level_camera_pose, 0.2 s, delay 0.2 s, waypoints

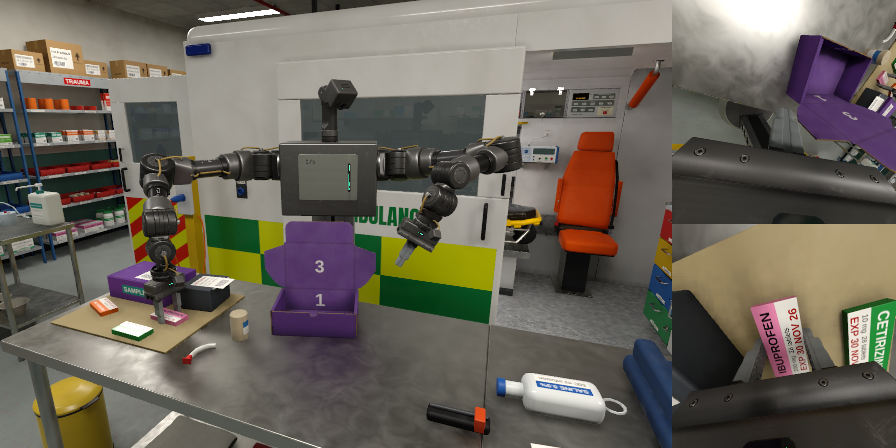R -502 565 1061, 1 100 0, -44 0 -90, 49. L 184 401 1070, -49 87 4, -87 -49 7, 0. Base. Camera 586, 0 26 97, 100 1 0
R375641515501600500456500410049 L546600517451587504413451507000 B500500500

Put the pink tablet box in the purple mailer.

R375641515500600500456500410047
